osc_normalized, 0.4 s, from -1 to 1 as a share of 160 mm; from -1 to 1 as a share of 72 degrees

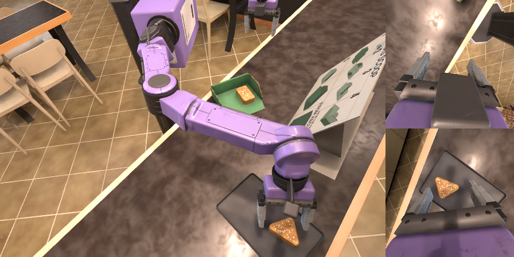R 494 -733 76, 4 -42 -91, -100 -10 0, 89. L 424 -41 171, 0 0 -100, -96 27 0, 94. Base. Camera 390 -897 647, -23 58 -78, 97 19 -15

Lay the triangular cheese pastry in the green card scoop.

[0.056, -0.027, -0.249, 0.001, 0.000, 0.039, -0.89, 0.000, 0.000, 0.000, 0.000, 0.000, 0.000, -1.00, 0.000, 0.000, 0.000]
